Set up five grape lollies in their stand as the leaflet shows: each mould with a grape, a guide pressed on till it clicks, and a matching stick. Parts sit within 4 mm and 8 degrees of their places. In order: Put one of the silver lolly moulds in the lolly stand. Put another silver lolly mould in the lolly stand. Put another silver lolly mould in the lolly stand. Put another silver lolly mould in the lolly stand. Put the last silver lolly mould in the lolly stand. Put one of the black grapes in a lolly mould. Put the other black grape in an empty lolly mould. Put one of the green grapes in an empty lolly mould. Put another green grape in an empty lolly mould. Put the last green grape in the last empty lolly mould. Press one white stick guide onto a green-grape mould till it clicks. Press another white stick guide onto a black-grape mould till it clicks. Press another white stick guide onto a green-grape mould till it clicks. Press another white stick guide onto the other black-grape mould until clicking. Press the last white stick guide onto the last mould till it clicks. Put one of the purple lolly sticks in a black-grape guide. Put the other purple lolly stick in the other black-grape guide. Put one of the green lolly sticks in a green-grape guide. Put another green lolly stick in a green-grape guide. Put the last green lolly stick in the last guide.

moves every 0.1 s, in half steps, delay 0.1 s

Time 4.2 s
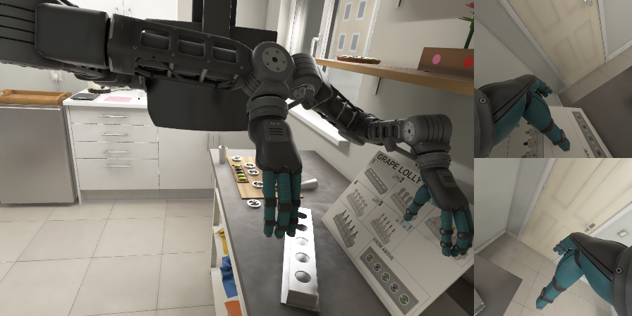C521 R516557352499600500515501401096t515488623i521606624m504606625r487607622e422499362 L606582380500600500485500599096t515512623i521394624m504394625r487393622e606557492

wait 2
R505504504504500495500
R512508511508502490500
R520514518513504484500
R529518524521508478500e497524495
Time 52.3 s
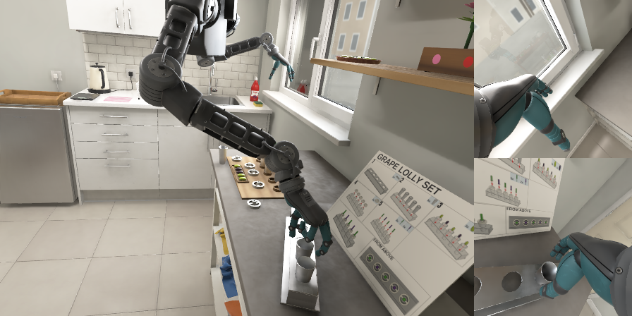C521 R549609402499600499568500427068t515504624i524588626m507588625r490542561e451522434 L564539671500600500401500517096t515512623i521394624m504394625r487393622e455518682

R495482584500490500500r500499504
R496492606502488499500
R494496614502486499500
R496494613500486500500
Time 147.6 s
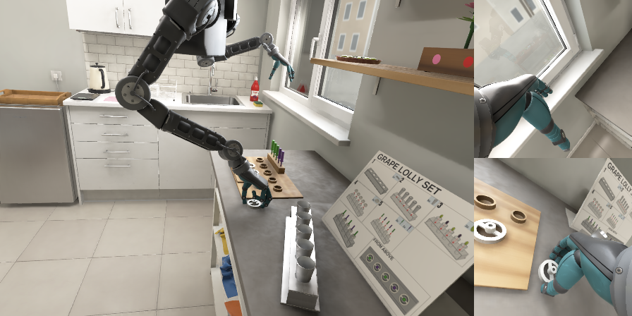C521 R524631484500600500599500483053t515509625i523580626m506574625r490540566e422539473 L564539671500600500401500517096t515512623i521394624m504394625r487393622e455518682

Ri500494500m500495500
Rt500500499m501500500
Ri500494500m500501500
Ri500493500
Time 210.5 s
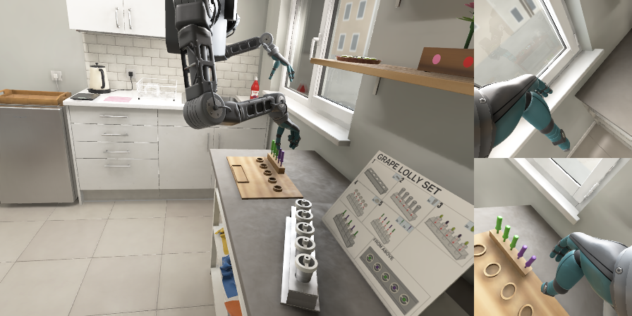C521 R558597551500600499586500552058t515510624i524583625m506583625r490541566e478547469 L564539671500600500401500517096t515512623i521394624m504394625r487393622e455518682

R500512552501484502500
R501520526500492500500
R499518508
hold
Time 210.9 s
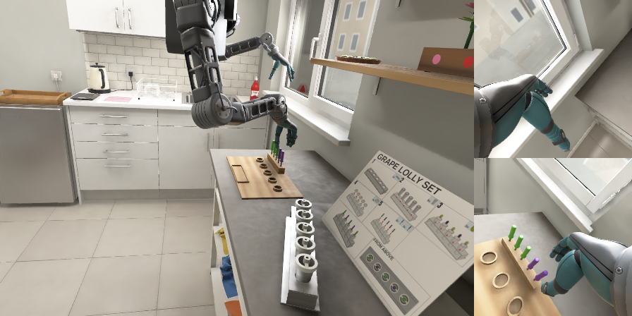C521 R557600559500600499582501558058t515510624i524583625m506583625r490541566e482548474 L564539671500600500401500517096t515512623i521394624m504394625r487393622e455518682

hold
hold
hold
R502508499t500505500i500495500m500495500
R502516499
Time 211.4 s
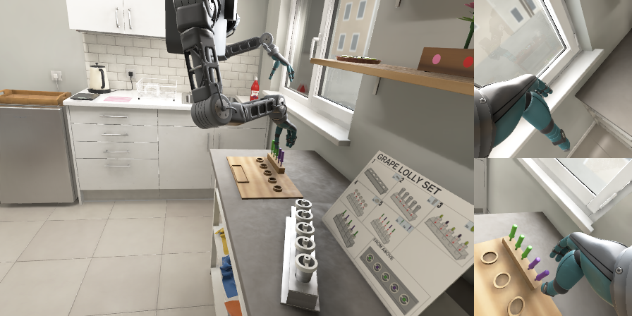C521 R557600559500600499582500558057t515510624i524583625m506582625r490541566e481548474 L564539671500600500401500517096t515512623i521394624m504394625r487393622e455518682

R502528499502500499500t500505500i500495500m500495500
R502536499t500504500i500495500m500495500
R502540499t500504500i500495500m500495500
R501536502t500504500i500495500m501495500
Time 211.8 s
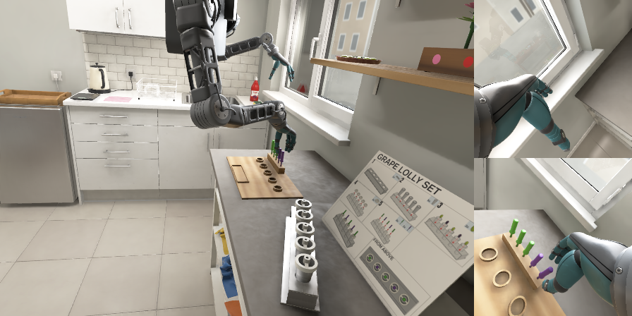C521 R558607558500600500582500558042t515517624i524575625m506574625r490541566e481549475 L564539671500600500401500517096t515512623i521394624m504394625r487393622e455518682

R500526500t500504500i500495500m501495500
R499518498t500504500i500495500m500495500
Rt500504500i500495500m500495500
Rt500504500i500495500m500495500
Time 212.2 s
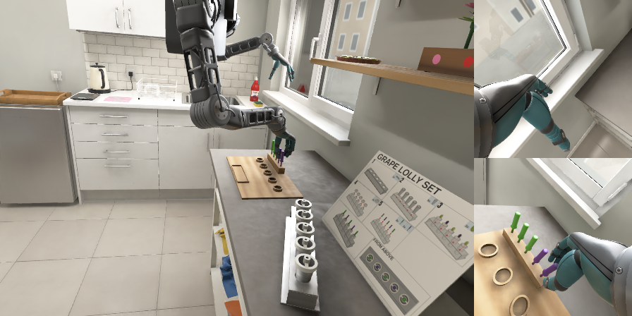C521 R558611558500600500582500558031t515522624i524568625m506568625r490541566e480549476 L564539671500600500401500517096t515512623i521394624m504394625r487393622e455518682

Rt500504500i500495500m500495500
Rt499504500i500495500m500495500
Rt499504500i500495500m500495500
Rt500505500i500495500m500495500
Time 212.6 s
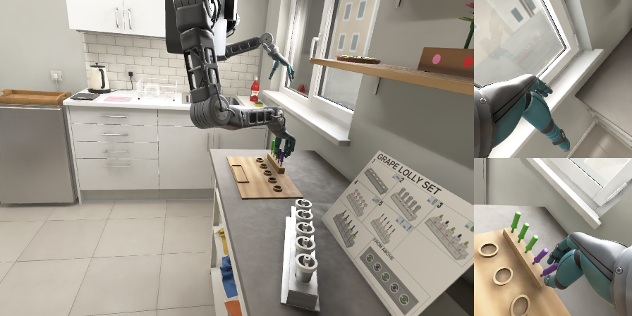C521 R558611558500600500582500558022t515526624i524563625m506562625r490541566e480549476 L564539671500600500401500517096t515512623i521394624m504394625r487393622e455518682

Rt500505500i500495500m500495500
Rt500505500i500495500m500495500
Rt500505500i500495500m500495500
Rt500505500i500495500m500495500
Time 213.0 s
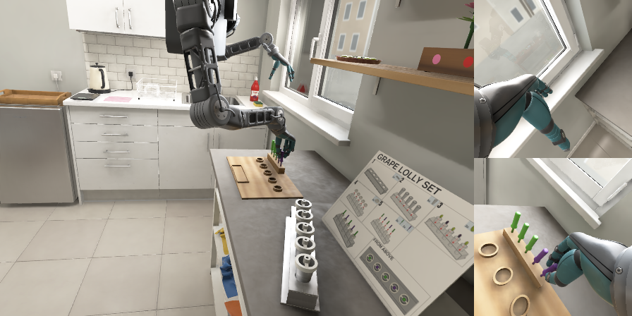C521 R558611558500600500582500558009t515532624i524557626m506556625r490541566e480549476 L564539671500600500401500517096t515512623i521394624m504394625r487393622e455518682

Rt500501500i500494500m500495500
Rt500505499i499498499m500498499
Rt501510497i499497498m499497497r500500497
Rt501512496
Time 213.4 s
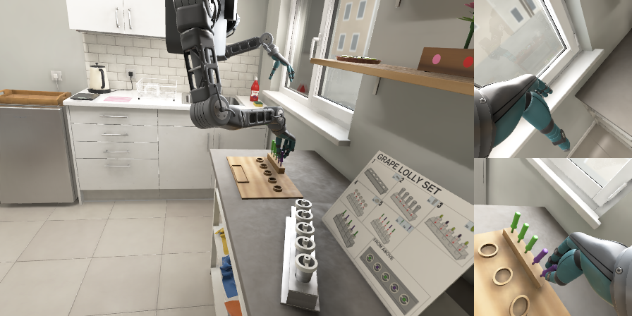C521 R558611558500600500582500558006t515533625i524554626m506554626r490541565e480549476 L564539671500600500401500517096t515512623i521394624m504394625r487393622e455518682

R500498500t501512497i499495498m499494498r500500497
R500482500t501510497i498493498r500500497e507496493
R500464500
R500444497m500494497r500500497
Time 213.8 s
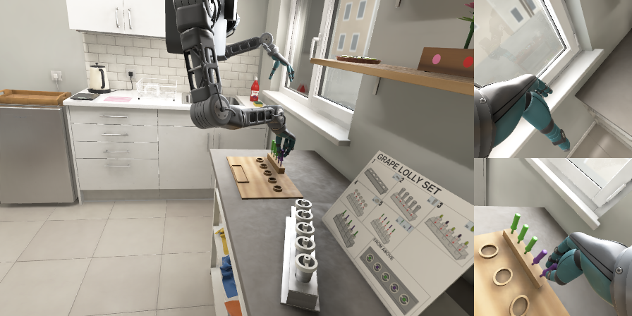C521 R558609558501600500582500558004t515535624i524554626m506553626r490541561e481549475 L564539671500600500401500517096t515512623i521394624m504394625r487393622e455518682

R499434491500502500500
R498446470500510500500r500501497
R496466442500518500500
R493482417500526500500
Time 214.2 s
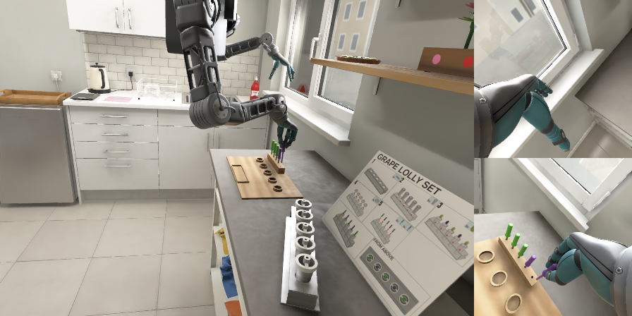C521 R557597552501600500585499552004t515534624i524554626m506553626r490541558e478547469 L564539671500600500401500517096t515512623i521394624m504394625r487393622e455518682

R495486399500532500500t500511497i499495498m500495498r500501498
R495488391500534500500
R493486390500534500500e455476446
R492486391498534501500
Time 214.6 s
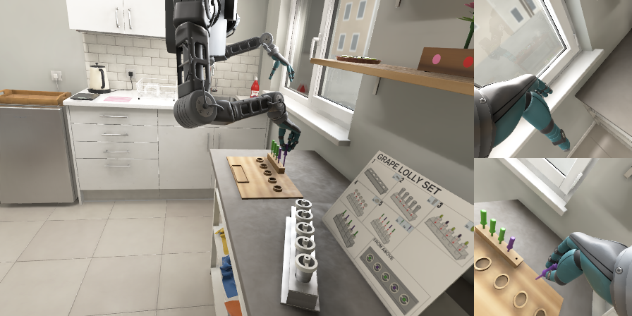C521 R556594530501600501595499530004t515534624i524554626m506553626r490542556e468543458 L564539671500600500401500517096t515512623i521394624m504394625r487393622e455518682

R493486390498534501500
R493488393500534500500
R495488391500534500500
R495488391500534500500
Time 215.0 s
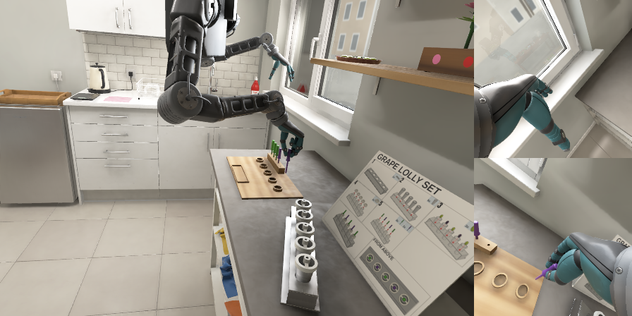C521 R555591510500600500600500509004t515534624i524554626m506553626r490542556e461539451 L564539671500600500401500517096t515512623i521394624m504394625r487393622e455518682

R495486391499534498500
R492486391499534498500e468460461
R493486390500534500500
R495486389498534501500
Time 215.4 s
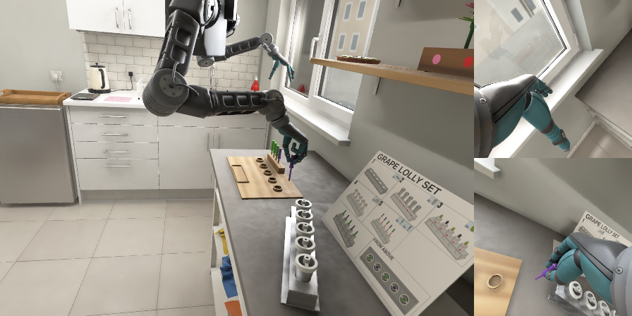C521 R554589487501600500599499484004t515534624i524554626m506553626r490542556e453531442 L564539671500600500401500517096t515512623i521394624m504394625r487393622e455518682

R493488393498534501500
R493488393500534500500
R492486391500534500500
R493486390500534500500e486464476
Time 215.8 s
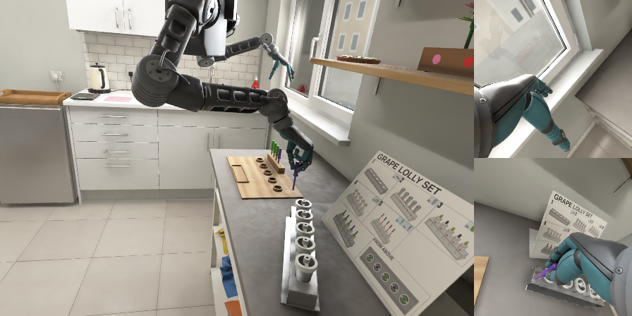C521 R552586463501600501592500460004t515534624i524554626m506553626r490542556e448523436 L564539671500600500401500517096t515512623i521394624m504394625r487393622e455518682

R493488390500536500500e489468481
R493488390498536501500e491474484
R493488393498534501500
R493488393500534500500
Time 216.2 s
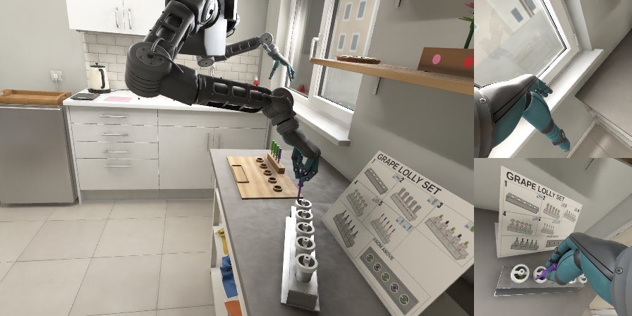C521 R551583440500600500578500438004t515534624i524554626m506553626r490542556e445517432 L564539671500600500401500517096t515512623i521394624m504394625r487393622e455518682

R493486390499534498500
R493488390500534500500
R494488394500534500500e510492493
R495492406498530501500e513494494
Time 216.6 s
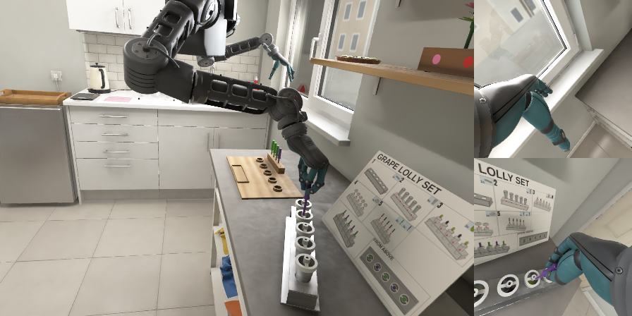C521 R550581417501600501561500420004t515534624i524554626m506553626r490542556e444514431 L564539671500600500401500517096t515512623i521394624m504394625r487393622e455518682

R495498420497524500500e513502498
R496512449500516500500e511508502
R499520474500508500500
R501516492
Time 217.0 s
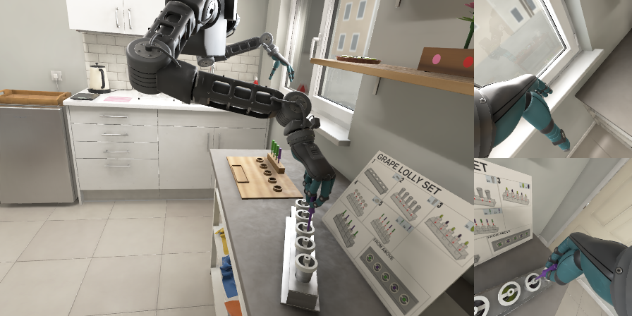C521 R549582403500600501548500412004t515534624i524554626m506553626r490542556e447514430 L564539671500600500401500517096t515512623i521394624m504394625r487393622e455518682

hold
R500500500
hold
hold
R500508503497502502500
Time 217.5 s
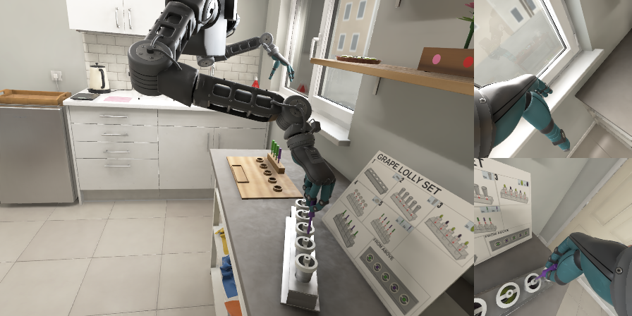C521 R549583402501600500547500412004t515534624i524554626m506553626r490542556e447515430 L564539671500600500401500517096t515512623i521394624m504394625r487393622e455518682

R499516506496502505500
R500516503498500504500
R499510498
hold
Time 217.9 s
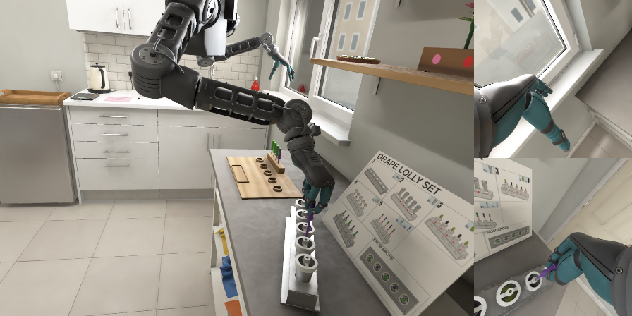C521 R549586402498600498547499412004t515534624i524554626m506553626r490542556e449517431 L564539671500600500401500517096t515512623i521394624m504394625r487393622e455518682

R500502500t500510497m500494496r500501500
hold
hold
R500502500
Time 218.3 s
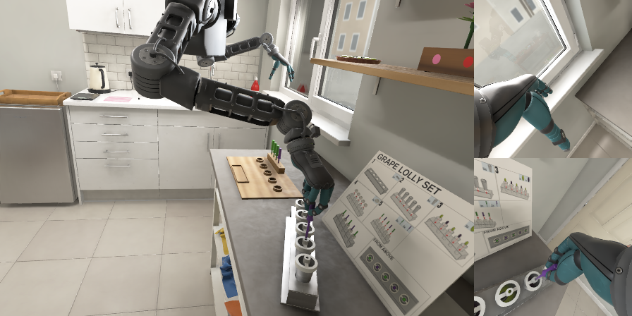C521 R549586402498600498547499412004t515534624i524554626m507554625r490543556e449517431 L564539671500600500401500517096t515512623i521394624m504394625r487393622e455518682

R500506500
R499508498
R499510496
R499510498
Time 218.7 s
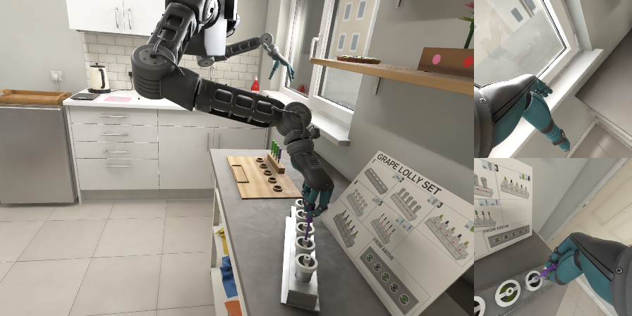C521 R548587402498600498547499412004t515534624i524554626m507554625r490543556e449517432 L564539671500600500401500517096t515512623i521394624m504394625r487393622e455518682

R501510502
hold
R500502500
hold
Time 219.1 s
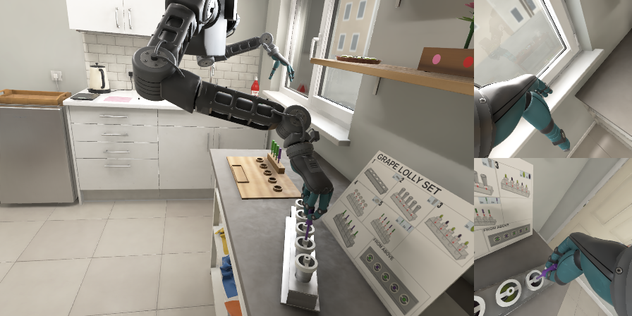C521 R548589402498600498547499412004t515534624i524554626m507554625r490543556e449518432 L564539671500600500401500517096t515512623i521394624m504394625r487393622e455518682

hold
hold
R500516500
R502532499
R501548502
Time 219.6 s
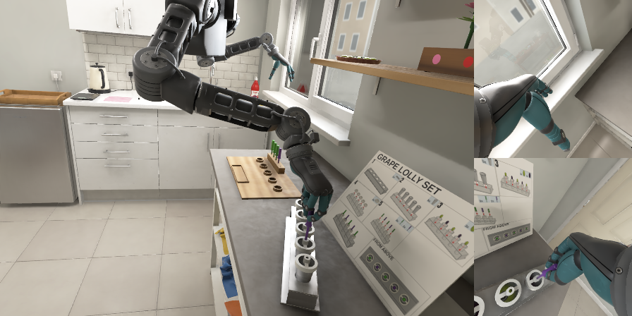C521 R548592402498600498547499412004t515534624i524554626m507554625r490543556e450520433 L564539671500600500401500517096t515512623i521394624m504394625r487393622e455518682

R501550502
R500540500
R500524500500500500500
hold
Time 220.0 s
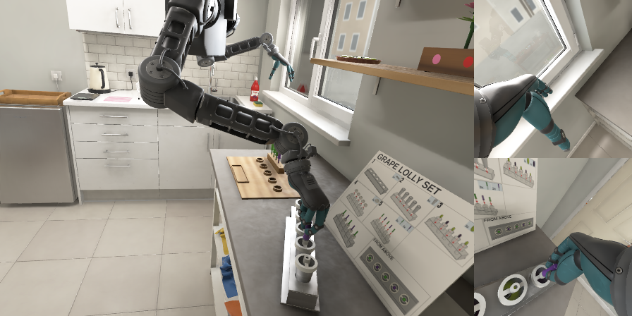C521 R549600402498600498547500412004t515534624i524554626m507554625r490543556e451524436 L564539671500600500401500517096t515512623i521394624m504394625r487393622e455518682

R500504500
hold
R500500500
hold
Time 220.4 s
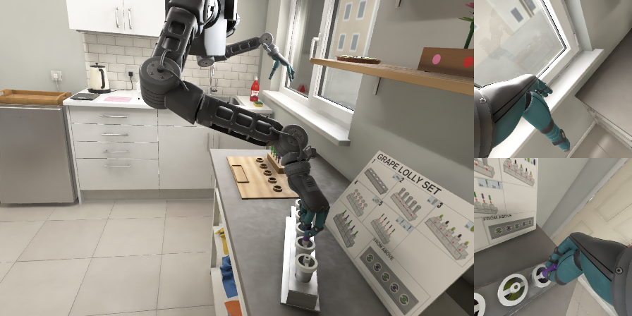C521 R549601402498600498547500412004t515534624i524554626m507554625r490543556e451524436 L564539671500600500401500517096t515512623i521394624m504394625r487393622e455518682

hold
Rt500505499i499497499m499497499
R500498500t499500500i500499500m500499500
Rt500498500i500502500m500502500
Rt500496500i500504500m501504500
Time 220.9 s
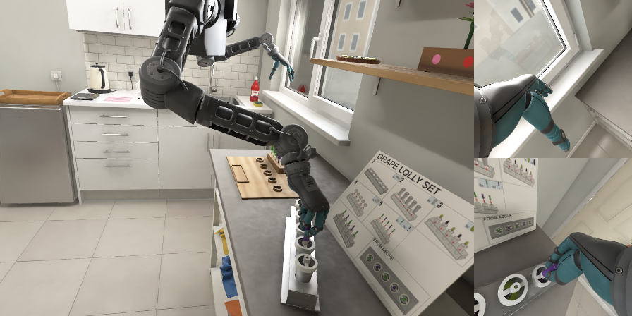C521 R549601402498600498547500412006t515533625i524554626m507554626r490543556e451524436 L564539671500600500401500517096t515512623i521394624m504394625r487393622e455518682

R500498500t500491500i500513500m500514500r500499502
R500494500t500486499i499519499m500519499r500499505
R501478502t500492499i500513499m499513499r500499505
R500462507500498500500t500497500i500506500m499505500r500499505e491478484
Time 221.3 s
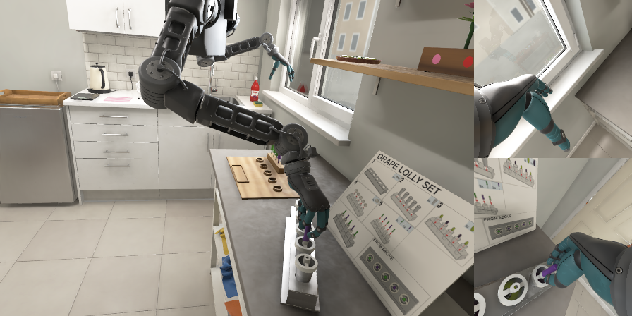C521 R549600402498600498547500412027t515524625i524566626m507567625r490542558e451524436 L564539671500600500401500517096t515512623i521394624m504394625r487393622e455518682

R501448526500492500500r500499505e485468479
R501446550501484502500t500501500r500498504
R503466581501476502500r500499503
R505490601503470500500
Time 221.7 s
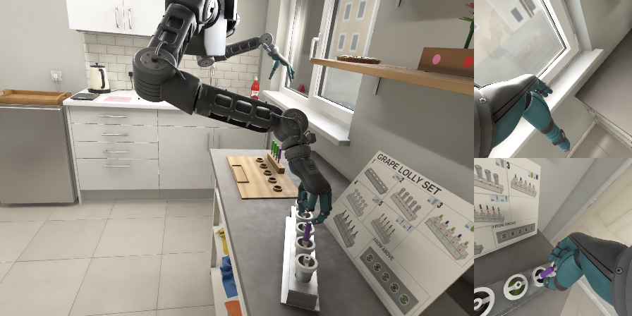C521 R549589410498600498554500416036t515521624i524572626m506572625r490540565e447518432 L564539671500600500401500517096t515512623i521394624m504394625r487393622e455518682

R504502614503468500500
R507504617502466499500e493506505
R507506617500464500500e499508506
R506506616501466502500e504514509
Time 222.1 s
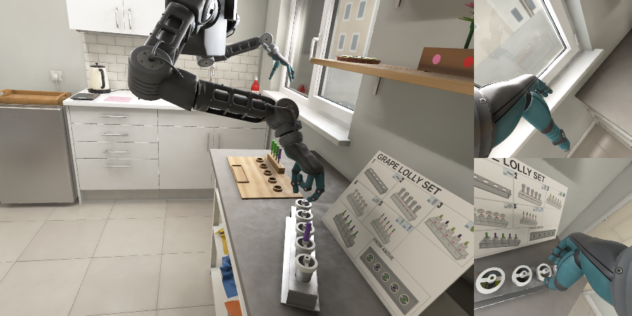C521 R550589434498600499573500431035t515522624i524572626m506572625r490540566e446519433 L564539671500600500401500517096t515512623i521394624m504394625r487393622e455518682

R506504616503466500500e508520514
R506506616503466500500e509524516
R506506616502466499500e513526518
R507506617502466499500
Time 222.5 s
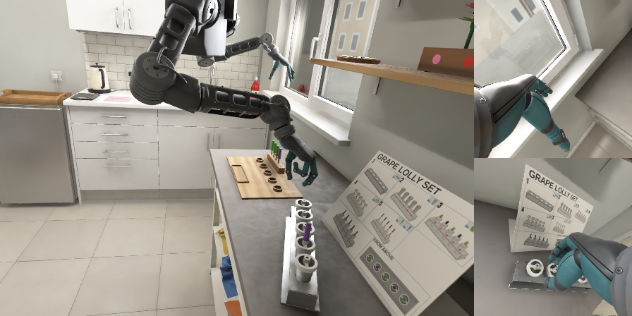C521 R551590458498600499587501451035t515522624i524572626m506572625r490540566e448524437 L564539671500600500401500517096t515512623i521394624m504394625r487393622e455518682

R507506617500464500500
R506506616501464502500
R506504616503466500500
R506504616502466499500
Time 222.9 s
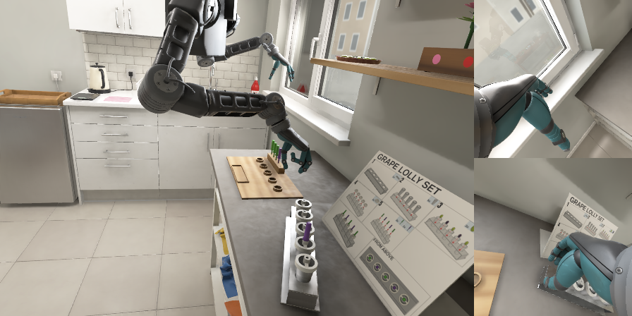C521 R552591480498600499596501472035t515522624i524572626m506572625r490540566e451530441 L564539671500600500401500517096t515512623i521394624m504394625r487393622e455518682

R504506617502466499500
R504506617503466500500e537532535
R506506616501466502500e542532536
R507504615500466500500e544532542
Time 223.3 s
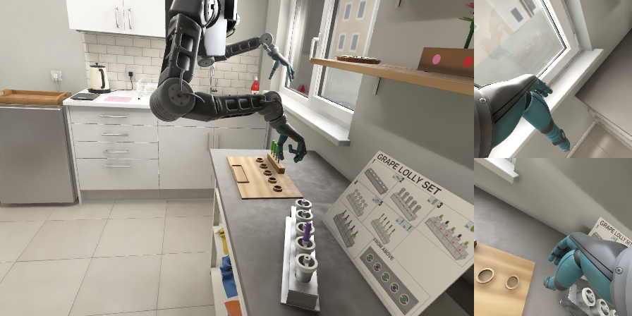C521 R553592508499600500600501500035t515522624i524572626m506572625r490540566e460539451 L564539671500600500401500517096t515512623i521394624m504394625r487393622e455518682

R507504617502466499500
R505504619502466499500
R506506616502464499500
R506506616501464502500
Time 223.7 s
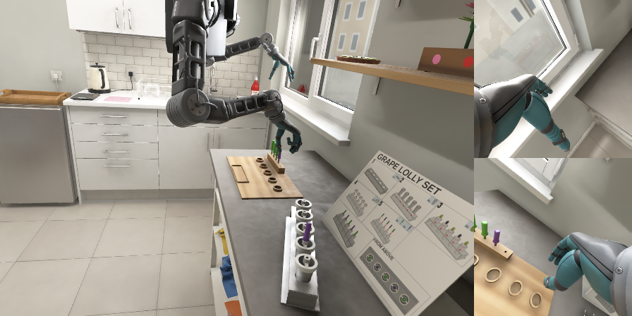C521 R554593529500600499598501522035t515522624i524572626m506572625r490540566e467544459 L564539671500600500401500517096t515512623i521394624m504394625r487393622e455518682

R506504616501466502500
R506504616502468499500
R503508605502470499500e551508552
R503510588502472499500
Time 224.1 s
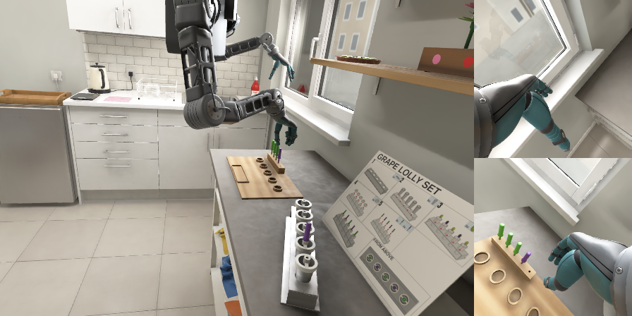C521 R556595557500600500588500548035t515522624i524572626m506572625r490540566e480549474 L564539671500600500401500517096t515512623i521394624m504394625r487393622e455518682

R504518558502482499500
R502526530500490500500
R500520510
hold
